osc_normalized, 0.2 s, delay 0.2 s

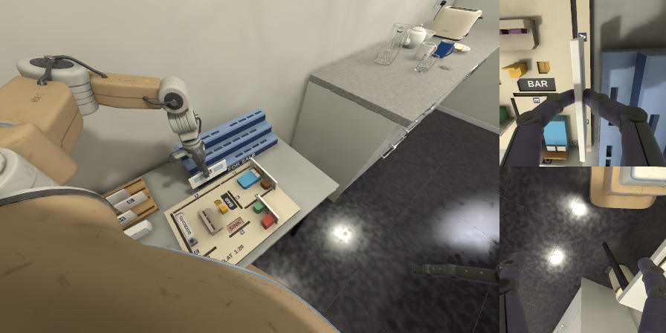R 281 -302 280, 0 0 -100, 0 100 0, 126, tips 0 -74 146, 0 74 147. L 343 380 129, -2 -5 -100, 40 92 -6, 1, tips 0 6 145, 0 -12 146. Base. Head 29 52. Camera 84 37 663, 54 30 -79, 48 -88 0

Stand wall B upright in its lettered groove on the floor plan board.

[0.001, -0.003, -0.001, 0.000, 0.000, 0.000, -1.00, 0.000, 0.000, 0.000, 0.000, 0.000, 0.000, 0.203, -0.125, -0.140, -0.009, 0.001, 0.002, 1.00, 0.000, 0.000, 0.000, 0.000, 0.000, 0.000, 0.000, 0.000, 0.000, 0.000, 0.000]
